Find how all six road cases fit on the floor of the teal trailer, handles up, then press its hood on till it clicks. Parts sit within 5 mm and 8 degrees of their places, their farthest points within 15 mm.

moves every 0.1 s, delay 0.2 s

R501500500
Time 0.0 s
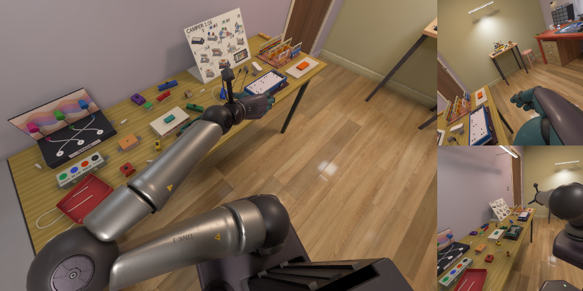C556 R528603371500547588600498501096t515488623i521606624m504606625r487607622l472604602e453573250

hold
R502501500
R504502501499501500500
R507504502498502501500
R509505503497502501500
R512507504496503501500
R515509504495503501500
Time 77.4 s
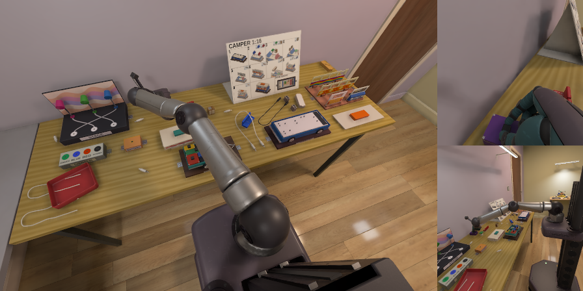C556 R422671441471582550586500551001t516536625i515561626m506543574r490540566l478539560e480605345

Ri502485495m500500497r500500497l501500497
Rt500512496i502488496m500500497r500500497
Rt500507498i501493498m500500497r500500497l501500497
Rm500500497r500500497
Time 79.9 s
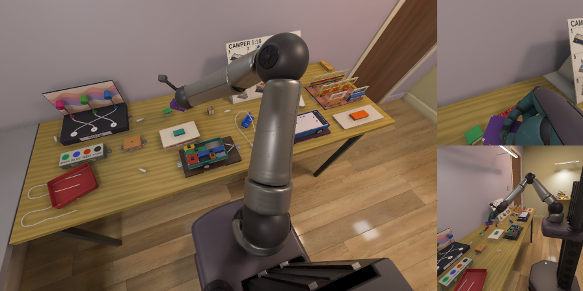C556 R456645406447582522536499593000t516536624i517557626m507545563r490543556l478542551e532550333

R548501452499477500500e563495468
R547500452499477500500
R546501453500477500500
R546502454500478501500
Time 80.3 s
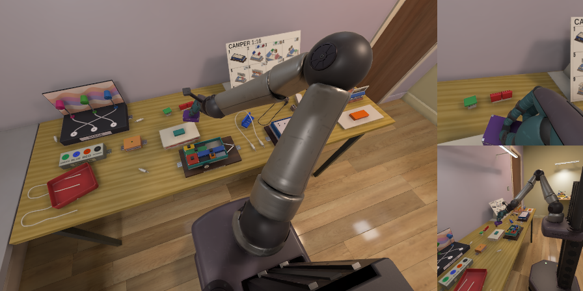C556 R473646389443582506510500600000t516536624i517557626m507545563r490543556l478542551e551545322

R545504455500478501500
R540507460500480501500
R533511466500482500500
R523513477500487500500
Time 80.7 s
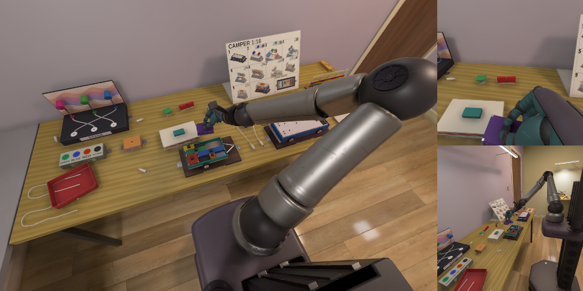C556 R488647372444582490483500599000t516536624i517557626m507545563r490543556l478542551e573548309

R512515487500492500500t502513496i501487496
R505513495t502509497i500492497
Rt502507498i500493498l501499501
Rm500500501r500500501
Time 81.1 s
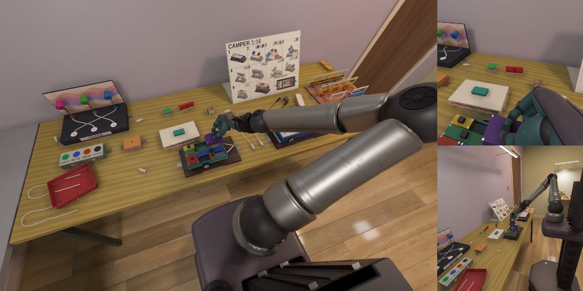C556 R496652364446582482469500595000t516536624i516557626m507545563r490543556l478542551e585554303

hold
Rm500500502l501500501
hold
hold
hold
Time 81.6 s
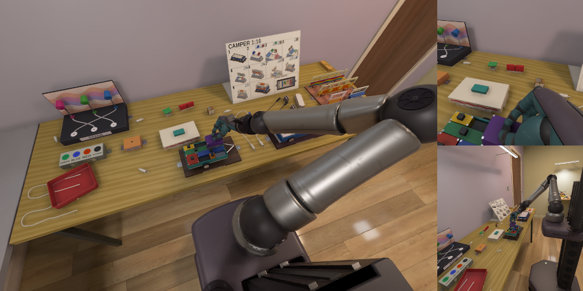C556 R496653364446582482469500595001t517535625i516558626m507544565r490543557l479541552e586556304

R499500500
hold
R499500499
hold
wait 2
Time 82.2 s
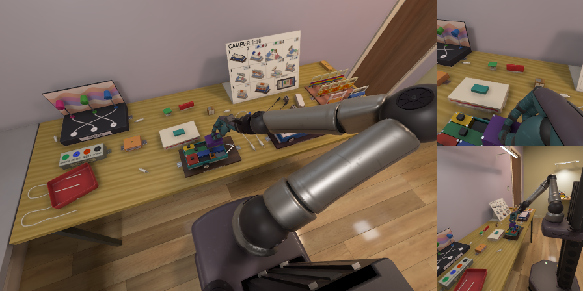C556 R496653365446582482469500595001t517535625i516558626m507545565r490543557l479541552e586556304

hold
R500500499502498502500
R500502499504497503500
R501503499t500507498r500499501
R500504499
R500504499
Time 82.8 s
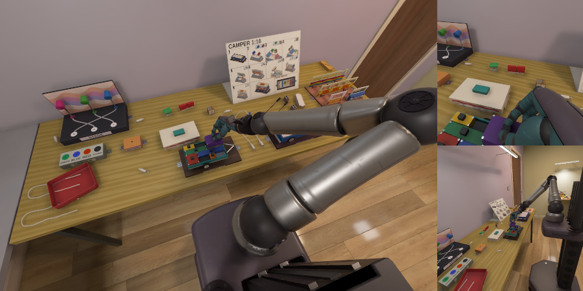C556 R496653364445581483467498594001t517535625i516558626m507545565r490543557l479541552e589559304

R499505499
R499505498
R498505497
R498505497
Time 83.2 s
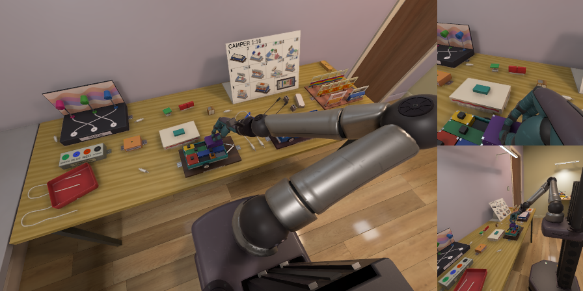C556 R496655364444581483466496594001t516535624i516558626m507545565r490542558l479541552e591562305

R499505498
R500505500
R501505501
R501505501
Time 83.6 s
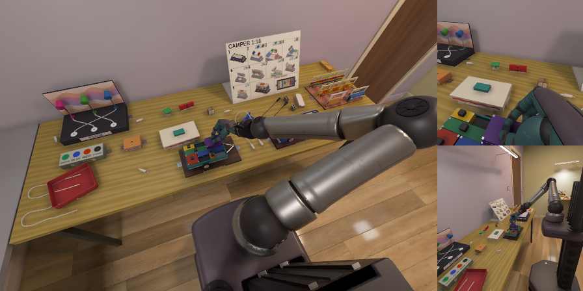C556 R495657364444581483466496594001t516535624i516558626m507545565r490542558l479541552e592564306

R501505500
R500505499
R500505499
R500506499
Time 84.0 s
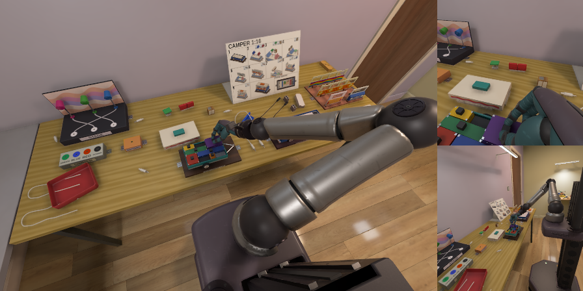C556 R496659364444581483466496594001t516535624i516558626m507545565r490542558l479541552e592566307

R500506499
hold
R500502500
hold
